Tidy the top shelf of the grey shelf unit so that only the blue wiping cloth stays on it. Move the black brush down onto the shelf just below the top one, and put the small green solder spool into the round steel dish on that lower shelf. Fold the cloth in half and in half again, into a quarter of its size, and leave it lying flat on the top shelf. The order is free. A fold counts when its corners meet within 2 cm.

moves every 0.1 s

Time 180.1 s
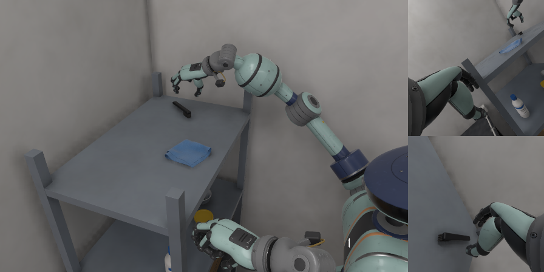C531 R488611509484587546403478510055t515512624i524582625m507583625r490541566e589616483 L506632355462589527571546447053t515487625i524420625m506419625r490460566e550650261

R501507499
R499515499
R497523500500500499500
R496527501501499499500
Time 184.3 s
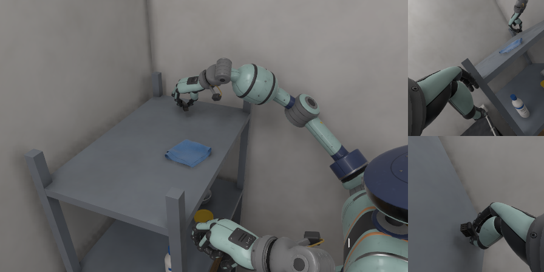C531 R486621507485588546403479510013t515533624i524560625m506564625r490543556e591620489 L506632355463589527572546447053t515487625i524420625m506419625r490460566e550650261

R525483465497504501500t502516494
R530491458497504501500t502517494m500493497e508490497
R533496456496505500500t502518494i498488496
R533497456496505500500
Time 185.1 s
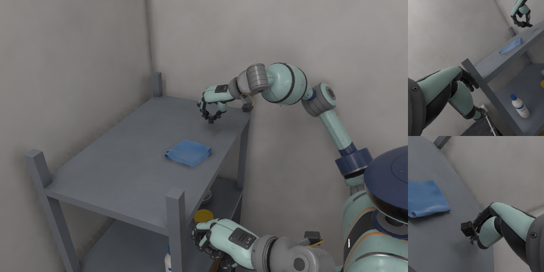C531 R510617470490592538406479525013t515534624i523560626m506563624r490543556e603610488 L506632355463589527572546447053t515487625i524420625m506419625r490460566e550650261

R534494454496505499500e500488485
R535496455496505500500e499490486
R534498455496505500500e498491485
R533501455496505500500e496491484
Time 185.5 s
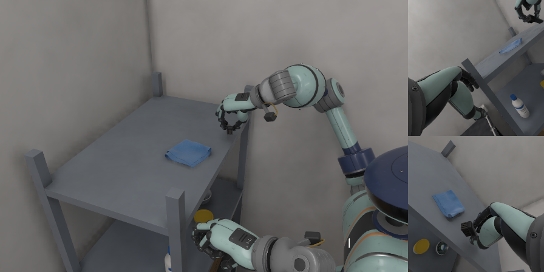C531 R524616451492594534408480533013t515534624i523560626m506563624r490543556e607603483 L506632355463589527572546447053t515487625i524420625m506419625r490460566e550650261

R531509456497504500500e495493486
R528520458500503501500e494495488
R523533465505500502500e492499491
R517543472510497503500e489502493
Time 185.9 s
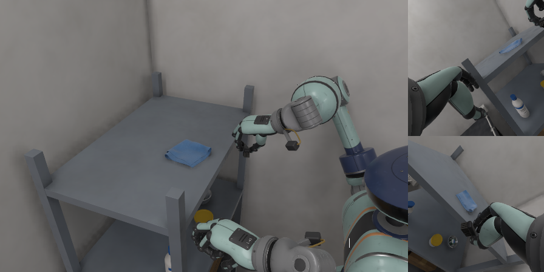C531 R535626435490592538409476534013t515534624i523560626m506563624r490543556e607599477 L506632355463589527572546447053t515487625i524420625m506419625r490460566e550650261

R511549480511496504500e484505494
R506551484511496504500e479506493
R499553488511496503500e474509490
R492554491510496502500e469512489
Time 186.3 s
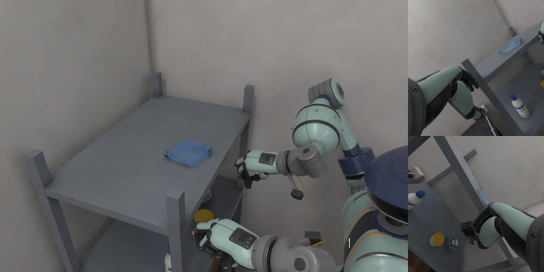C531 R535648430483584552409466524013t515534624i523560626m506563624r490543556e602600473 L506632355463589527572546447053t515487625i524420625m506419625r490460566e550650261

R485553494506494500500e466518494
R480551497502493499500e467523501
R475549500500492498500t501516495i498487495e468528506
R472546500499492497500e469531507
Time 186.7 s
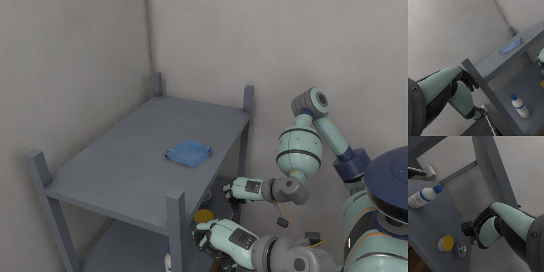C531 R525670429479582553406467514013t514534624i524560626m506563624r490543556e590607471 L506632355463589527572546447053t515487625i524420625m506419625r490460566e550650261

R470544500498492496500e470532508
R469543501498493497500e472533507
R468542501498493497500e474533506
R469542500499492497500e475534504
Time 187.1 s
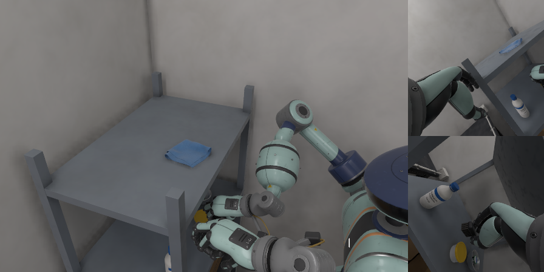C531 R512689429478585549404473504013t514534624i524560625m506563624r490543556e580618473 L506632355462589527572546447053t515487625i524420625m506419625r490460566e550650261

R469542500499492497500e476535503
R470542500498493497500e478536503
R470541500498493498500e479543507
R471538500499493498500e480548509
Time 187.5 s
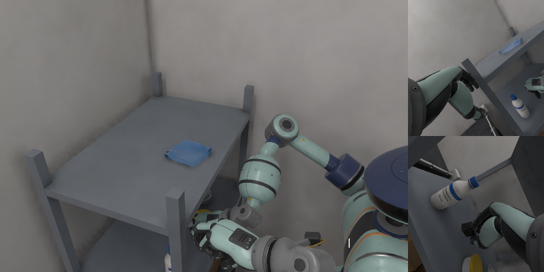C531 R499707429477587545403477495013t514534624i524560625m506563624r490543556e571631474 L506632355462589527572546447053t515487625i524420625m506419625r490460566e550650261

R479535501499495498500e484541505
R488531501499497499500e488537504
R495525500e491536506
R499518500e493530504
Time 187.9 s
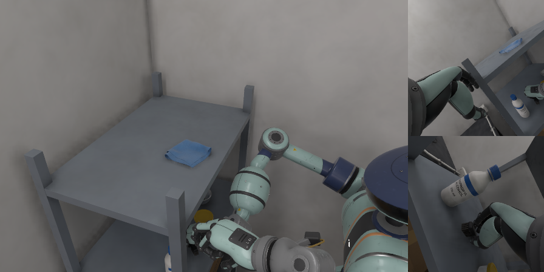C531 R493719429477587543403479491013t514534624i524560625m506563624r490543556e566646476 L506632355463589527572546447053t515487625i524420625m506419625r490460566e550650261

R501510500500500501500t503517495i498487495
hold
hold
hold
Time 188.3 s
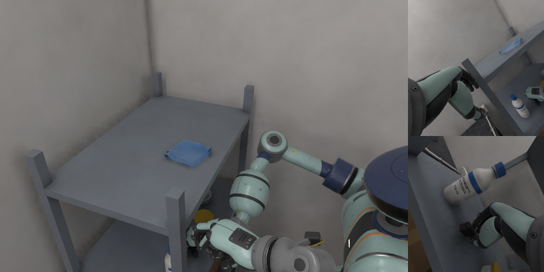C531 R493721429477587543403478491013t514533624i524559625m506563624r490543556e565649477 L506632355463589527572546447053t515487625i524420625m506419625r490460566e550650261

R501500500
R501502500
R501504501
R502505500
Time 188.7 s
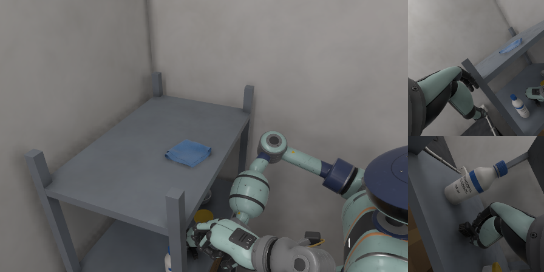C531 R493722430476587543403478491013t514533624i524559625m506563624r490543556e565650477 L506632355463589527572546447053t515487625i524420625m506419625r490460566e550650261

R502505500
R502504499
R502504500
R501504500
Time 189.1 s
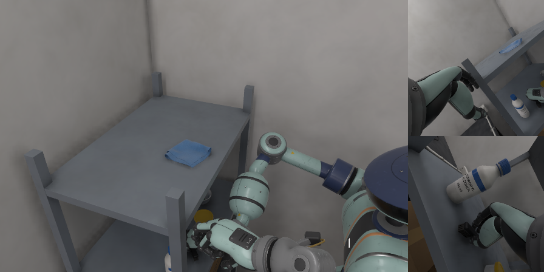C531 R493724430476587543403478491013t514533625i524559625m506563624r490543556e565651477 L506632355462589527571546447053t515487625i524420625m506419625r490460566e550650261

R501499500500500500500t501509497i499494498m500497499
Rt500501500i500501500m500500501 L501500500
Rt500499500m500501500
Ri500501500
